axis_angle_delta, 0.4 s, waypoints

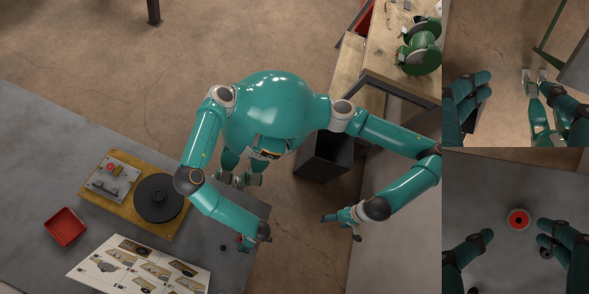R 468 -74 60, -1 0 -100, 98 -18 -1, 55, tips 0 -37 145, 12 35 147, -12 35 147. L 414 243 215, 1 0 -100, -3 -100 0, 62, tips 0 40 146, 12 -39 146, -12 -39 147. Base. Camera 572 -317 1103, -44 12 -89, -3 99 14

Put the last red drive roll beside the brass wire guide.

right position: 0.2 0.1 -0.6; gripper: 5.4; thumb: 0.0 0.0 0.0; index: 0.0 -0.1 0.0; middle: 0.0 -0.1 0.0
left position: 0.0 0.0 0.0; gripper: 6.2; thumb: 0.0 0.0 0.0; index: 0.0 0.0 0.0; middle: 0.0 -0.1 0.0
base: 0.0 0.0 0.0
